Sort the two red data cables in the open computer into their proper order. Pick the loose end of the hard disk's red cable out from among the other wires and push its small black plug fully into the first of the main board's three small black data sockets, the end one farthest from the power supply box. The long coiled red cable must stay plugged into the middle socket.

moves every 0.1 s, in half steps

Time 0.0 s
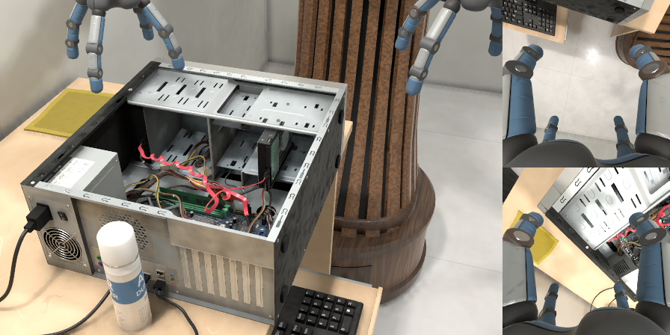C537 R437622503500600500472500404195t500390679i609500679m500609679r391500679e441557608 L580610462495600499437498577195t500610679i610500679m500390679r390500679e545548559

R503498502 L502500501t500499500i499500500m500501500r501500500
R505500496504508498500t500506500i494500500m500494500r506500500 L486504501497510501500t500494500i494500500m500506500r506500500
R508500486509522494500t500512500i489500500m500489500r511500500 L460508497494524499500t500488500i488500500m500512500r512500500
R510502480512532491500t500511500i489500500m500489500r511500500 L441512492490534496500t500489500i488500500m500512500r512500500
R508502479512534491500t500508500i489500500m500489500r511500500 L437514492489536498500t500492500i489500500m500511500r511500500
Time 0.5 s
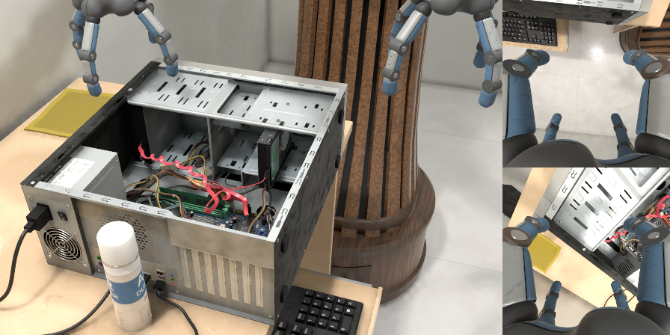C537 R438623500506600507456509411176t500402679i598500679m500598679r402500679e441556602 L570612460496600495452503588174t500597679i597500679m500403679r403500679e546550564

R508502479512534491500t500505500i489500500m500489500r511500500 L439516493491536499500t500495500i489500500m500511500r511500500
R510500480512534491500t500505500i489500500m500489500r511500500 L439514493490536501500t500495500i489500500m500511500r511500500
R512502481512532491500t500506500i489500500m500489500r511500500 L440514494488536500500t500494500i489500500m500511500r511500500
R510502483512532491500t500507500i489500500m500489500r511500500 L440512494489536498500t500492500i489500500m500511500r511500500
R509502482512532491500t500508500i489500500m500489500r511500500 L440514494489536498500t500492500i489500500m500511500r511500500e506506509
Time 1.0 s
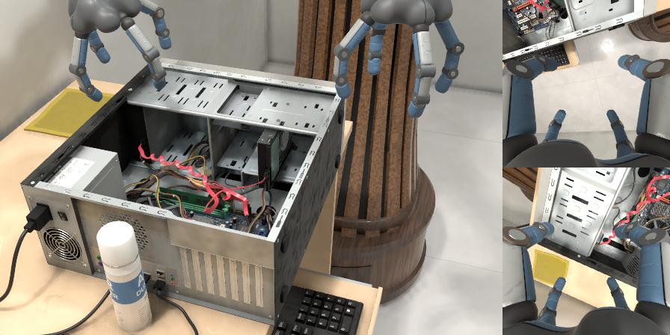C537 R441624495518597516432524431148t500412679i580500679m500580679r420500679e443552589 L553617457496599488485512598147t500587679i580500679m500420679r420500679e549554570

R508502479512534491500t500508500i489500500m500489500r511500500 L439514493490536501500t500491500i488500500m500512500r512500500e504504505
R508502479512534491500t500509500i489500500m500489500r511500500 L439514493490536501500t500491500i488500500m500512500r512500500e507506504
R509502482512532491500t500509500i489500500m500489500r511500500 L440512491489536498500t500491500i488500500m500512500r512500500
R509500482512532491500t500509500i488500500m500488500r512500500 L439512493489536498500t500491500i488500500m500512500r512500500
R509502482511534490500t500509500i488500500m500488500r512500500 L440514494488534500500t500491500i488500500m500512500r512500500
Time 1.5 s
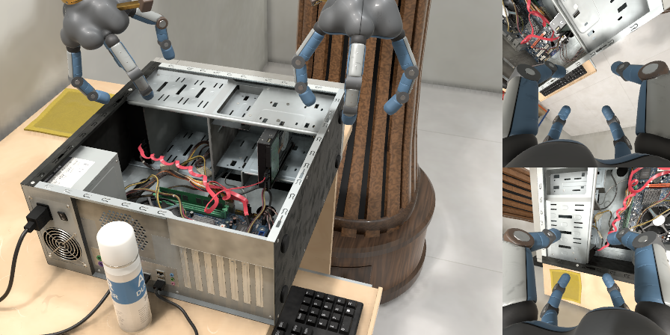C537 R443625490531593520418537457120t500425679i565500679m500565679r435500679e444547578 L537620454492598482516520597118t500574679i564500679m500436679r436500679e551556572

R509502482511534490500t500510500i488500500m500488500r512500500 L440514494490534501500t500489500i488500500m500512500r512500500
R509502482512532491500t500512500i487500500m500487500r513500500 L440514494491536499500t500488500i487500500m500512500r512500500
R510502483511530493500t500512500i487500500m500487500r513500500 L441514492489536498500t500488500i487500500m500513500r513500500
R509502485510528495500t500513500i487500500m500487500r513500500 L441514492488536500500t500487500i487500500m500513500r513500500e497496489
R506500490508520495500t500513499i487500499m500487499r513500499 L441512492490536501500t500487500i487500500m500513500r513500500
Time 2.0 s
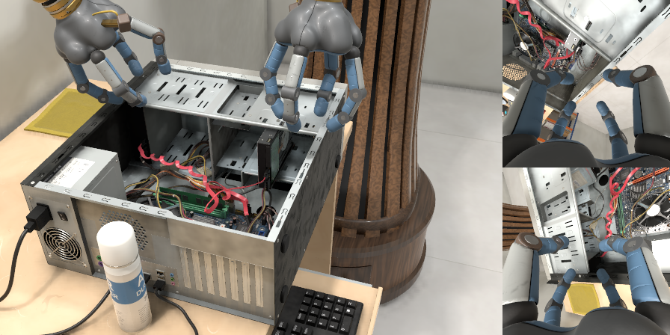C537 R445626484545587519413547490079t500446679i544500679m500544679r456500679e446542569 L518625451486596476551528582076t500553679i543500679m500457679r457500679e553557571

Rt500513499i487500499m500487499r513500499 L439510493490536501500t500487500i488500500m500513500r513500500
Rt500513500i487500500m500487500r513500500 L439512493488536500500t500487500i494500500m500506500r506500500
Rt500512500i490500500m500490500r510500500 L441512492488536500500t500487499i495500499m500505499r505500499
Rt500512500i495500500m500495500r505500500 L441512492489536498500t500495498i490500497m500509497r509500497
Rt500512500i497500500m500497500r503500500 L440512491489536498500t500483492i471500486m500529486r529500486
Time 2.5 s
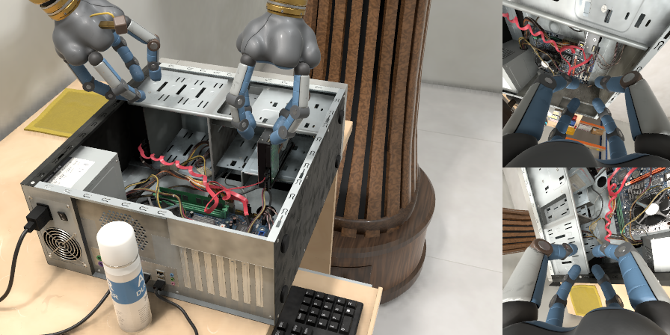C537 R445626484546587519413548491046t500464679i530500679m500529679r471500679e446542568 L502629449480594473574532560048t500536678i532500678m500468678r468500678e553556566

Rt500505498i490500496m500490496r510500496 L440512491490536501500t500496500i501500500m500500501r500500501e486482470
Rt500517491i471500484m500471484r529500484 L442512491490536501500t500489496i489500494m500512494r512500494e484480469
Rt500502499i497500499m500497499r503500499 L458508495493526500500t500507504i515500506m500485506r485500506
Rt500512496i488500494m500488494r512500494 L484502499t500504503i511500505m500489504r489500504
Rt500492505i516500508m500515508r484500508
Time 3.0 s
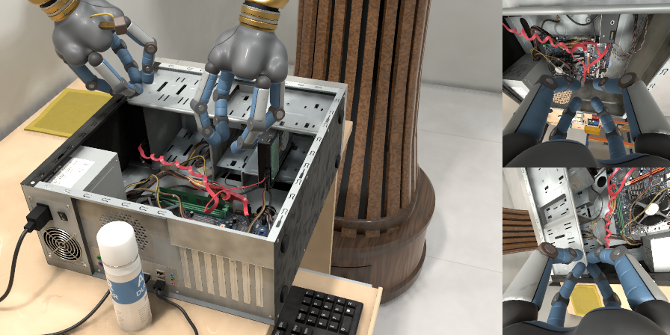C537 R445627484546587519413548491014t500480674i513500672m500513672r487500672e446542568 L489632446474593473586535537041t500532678i530500678m500471678r471500678e550553560

Rt500495504i513500506m500513506r487500506 L503496502499500502500t500501501i505500502
Rt500493504
hold
R503496502 L504498500
R505494503 L506498501
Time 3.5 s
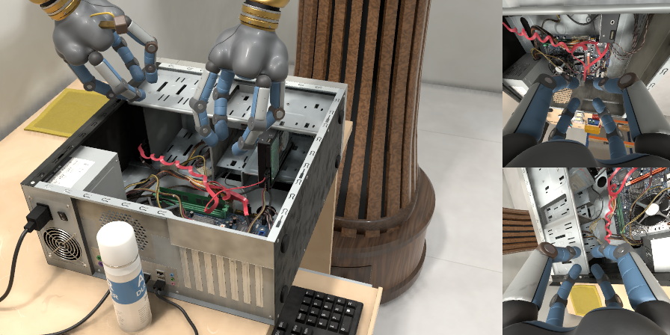C537 R445626484546587519413548491036t500472679i527500679m500528679r473500679e446542568 L489632446474593472586535537044t500532679i532500679m500468679r468500679e550553561

hold
hold
hold
L503496502
hold
Re491500495 Le494502491
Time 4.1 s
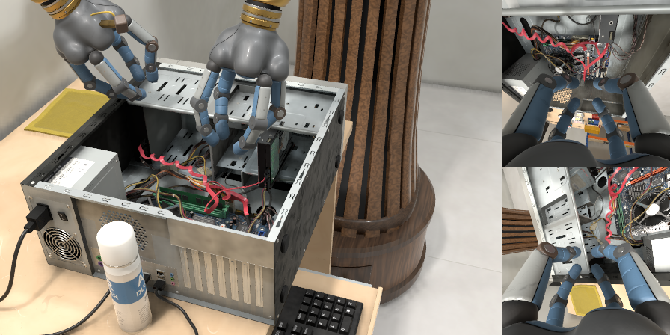C537 R445626484546587519413548491036t500472679i528500679m500528679r472500679e446542568 L489631446474593472586535537044t500532679i532500679m500468679r468500679e551553561

R502496504
Re492512498 Le494512494
Re495516497 L502496501e493516496
Re495522497 Le491520495
Re496520495 Le491520495
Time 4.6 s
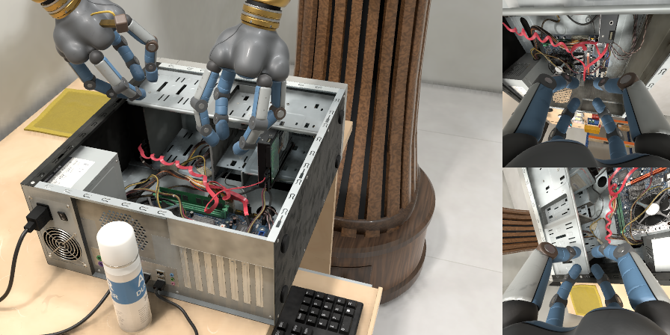C537 R445626484546587519413548491036t500472679i528500679m500528679r472500679e444548570 L489631446474593472586535537044t500532679i532500679m500468679r468500679e550558562

Re496524495 Le490524496
R503496502e493526496 Le490526496
Re493528496 Le489526495
Re493530496 Le489528495
Re491532495 Le487530494
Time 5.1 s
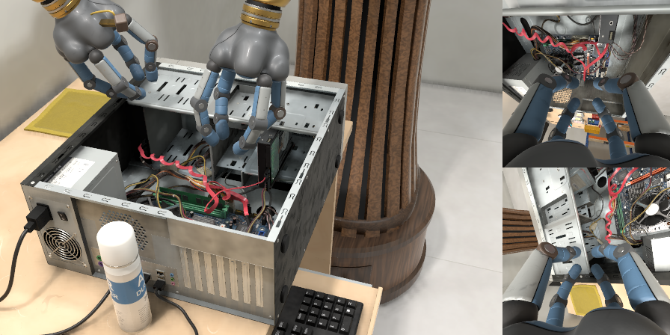C537 R445626484545587519412548491036t500472679i528500679m500528679r472500679e442557572 L489631446474592472586535537044t500532679i532500679m500468679r468500679e548567563

Re491532495 Le487530494
Re493530493 L502496501e487530494
Re493530493 Le487528494
Re493530493 Le487528494
Re494528491 Le487528494
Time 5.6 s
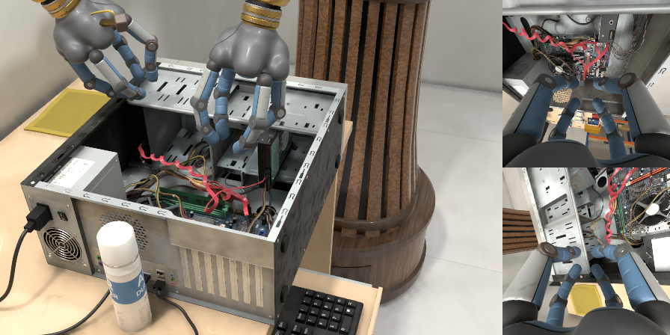C537 R445626484546587519412548491036t500472679i528500679m500528679r472500679e440568573 L489631446474592472586535537044t500532679i532500679m500468679r468500679e545576563

Re492528490 Le486528492
Re491528492 Le486528492
Re485524493 Le486528492
Re477518495 Le486526492
Re474514496 Le485526493
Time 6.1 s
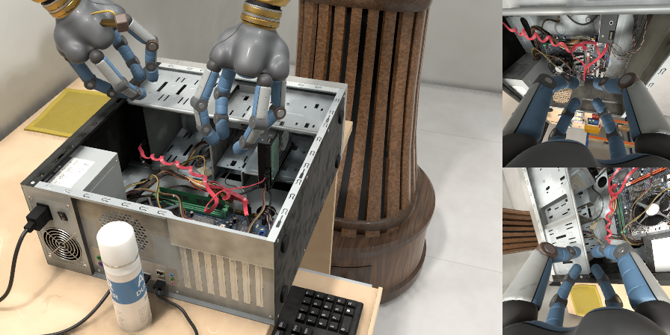C537 R445626484545587519412548491036t500472679i528500679m500528679r472500679e437576573 L489631446474592472586535537044t500532679i532500679m500468679r468500679e542585563

R502498501e474512496 Le486524492
Re479510496 L502500501e486520492
Re482508496 Le489516491
Re486506496 Le491514492
Re489504495 Le493512493
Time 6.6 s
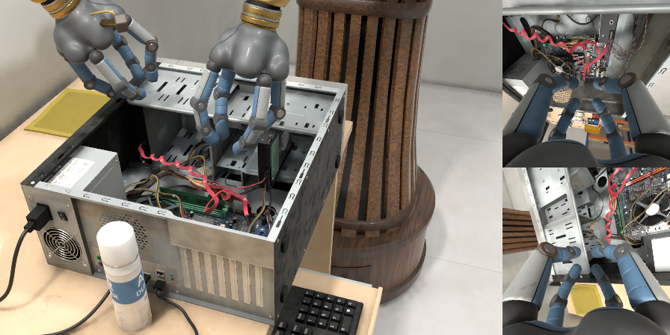C537 R445626484545587519412548491036t500472679i528500679m500528679r472500679e431580573 L489631446474592472586535537044t500532679i532500679m500468679r468500679e540592562

R503500502e491504495 L503500502e493508493
Re493502496 Le494506494
hold
hold
hold
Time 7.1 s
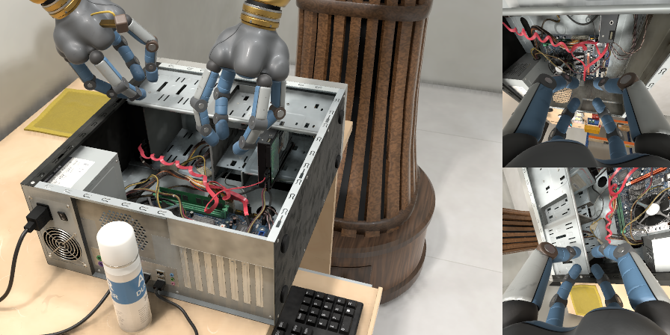C537 R445626484546587519413548491036t500472679i528500679m500528679r472500679e429582573 L489631446474593472586535537044t500532679i532500679m500468679r468500679e539594562

hold
R506500494505514496500e494490491 L490528487
R508500486510528492500e489484491 L477556472
R506502483512534491500e487480490 L478566475
R509502482513534490500e489480491 L487556487
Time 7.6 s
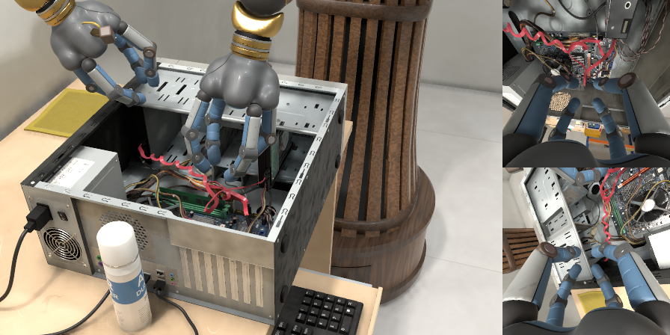C537 R447627481554583516416552513036t500472679i528500679m500528679r472500679e427579573 L485643442474593473586535537044t500532679i532500679m500468679r468500679e539593558

R510498483512534491500e490482494 L495534497
R509498485512532491500e491484495
R508500486511532490500e498494496
R508502484511534490500
R508500484512534491500
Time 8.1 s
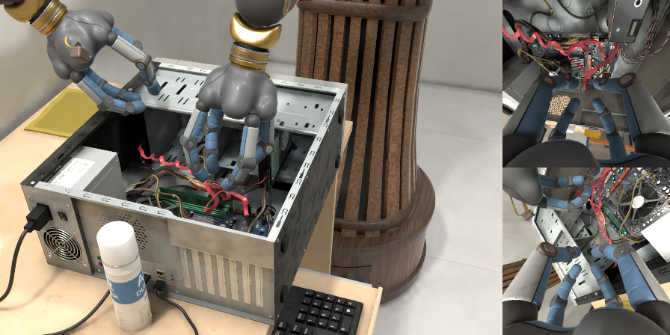C537 R449627476564576507430556544036t500472679i528500679m500528679r472500679e426578573 L484646441474593472586535537044t500532679i532500679m500468679r468500679e540594558

R509500485512532491500
R510502483512532491500
R512502484512532491500
R511500486511534490500 L503498502
R509500485511534490500
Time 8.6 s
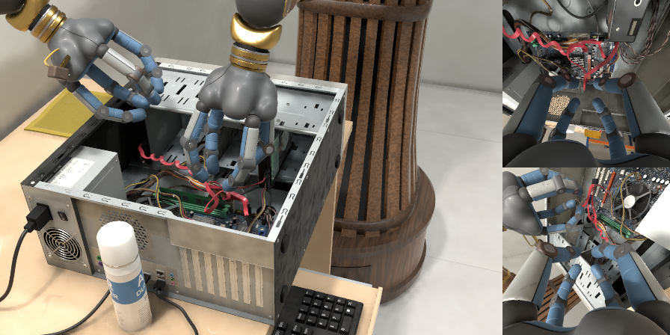C537 R451627471571571496450554567036t500472679i528500679m500528679r472500679e429583575 L484646441474593472586535537044t500532679i532500679m500468679r468500679e540594558

R509500485512532491500e505510508
R509500485512532491500
R509500485512534491500
R509500485512532491500
R510500492506518494500
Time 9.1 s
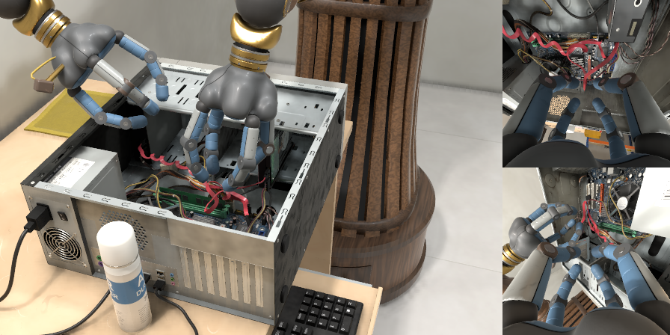C537 R453628466573566483478547585036t500472679i528500679m500528679r472500679e431588579 L484646441474593472586535537044t500532679i532500679m500468679r468500679e540594558

R506498499501506498500
hold
hold
L498516496
L493534493
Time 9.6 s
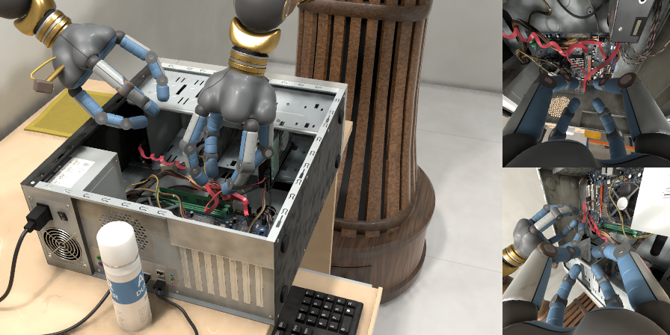C537 R453628465573565481481547586036t500472679i528500679m500528679r472500679e431588579 L483648441474593473586535537044t500532679i532500679m500468679r468500679e540594557

L491542492
L491540492
L491538492
L491536495
L497522498
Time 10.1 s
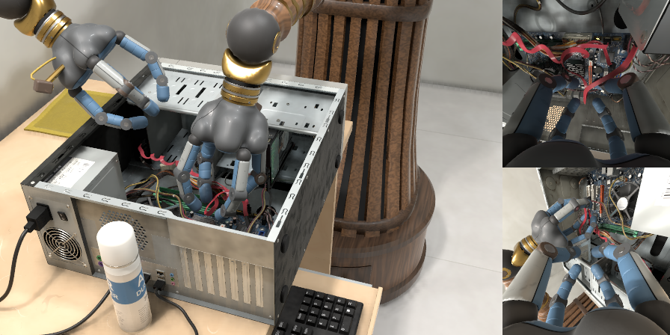C537 R453628465573565481481547586036t500472679i528500679m500528679r472500679e431588579 L480659438474593473586535537044t500532679i532500679m500468679r468500679e542594554

hold
hold
hold
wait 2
Lt500498500i497500500m500502500r502500500
Lt500496500i495500500m500505500r505500500
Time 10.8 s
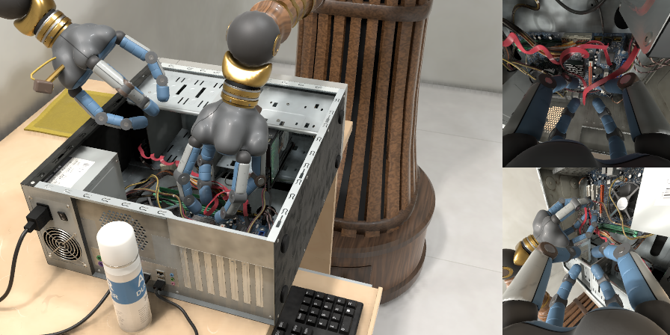C537 R453628465573565481481547586036t500472679i528500679m500528679r472500679e431588579 L480660438474593473586535537044t500532679i532500679m500468679r468500679e542594553

Lt500496500i495500500
Lt500496500i495500500m500505500r505500500
Lt500496500i495500500m500505500r505500500
Lt500496500i495500500m500505500r505500500
Lt500496500i495500500m500505500r505500500
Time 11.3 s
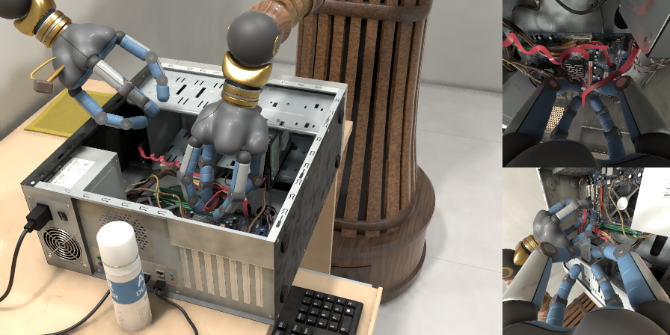C537 R453628465573565481481547586036t500472679i528500679m500528679r472500679e431588579 L480660438474593473586535537030t500525679i524500679m500476679r476500679e542594553

Lt500496500i494500500m500505500r505500500
Lt500496500i494500500m500505500r505500500
Lt500495500i494500500m500505500r505500500
Lt500495501i494500500m500506500r506500500
Lt500495500i494500499m500506499r506500499
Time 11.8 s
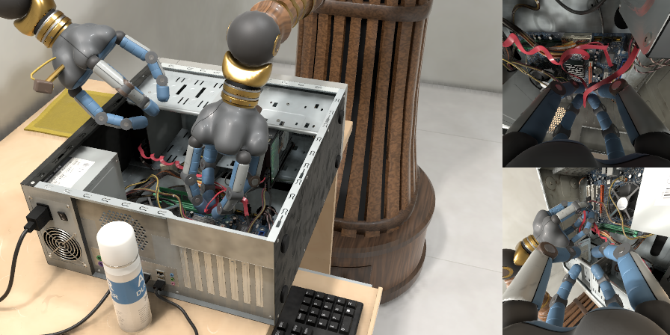C537 R453628465573565481481547586036t500472679i528500679m500528679r472500679e431588579 L480660438474593472586535537015t500518679i516500680m500483679r483500679e542594553

Lt500495499i493500499m500506499r506500499
Lt500494499i493500499m500506499r507500499
Li493500499m500506499
Lt500494499i493500499m500507499r503500498
Lt500498499i497500498m500508499r503500498
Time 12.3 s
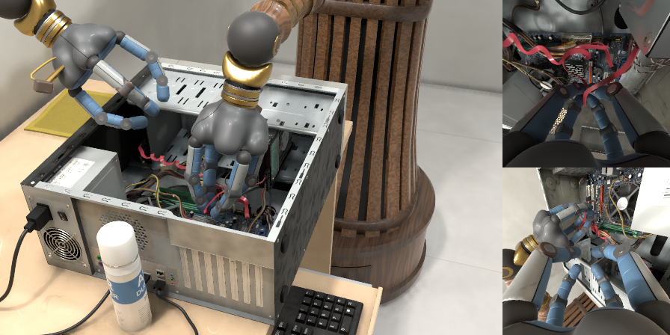C537 R453628465573565481481547586036t500472679i528500679m500528679r472500679e431588579 L480660438474593472586535537009t500515681i513500682m500486681r485500681e542594553

Lt500494497i491500495m500507496r509500496
Lt500488493i482500490m500515490r518499491
Lt500483490i474500484m501523484r526499485
Lt500481489i472500482m500526483r527501483
L502498501
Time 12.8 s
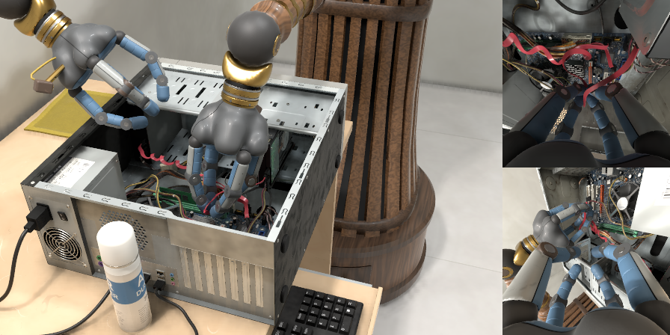C537 R453628465573565481481547586036t500472679i528500679m500528679r472500679e431588579 L480660438474593472586535537006t500513680i511500680m500488680r488499680e542594553

Li473500483
hold
hold
hold
L507478504503492502500
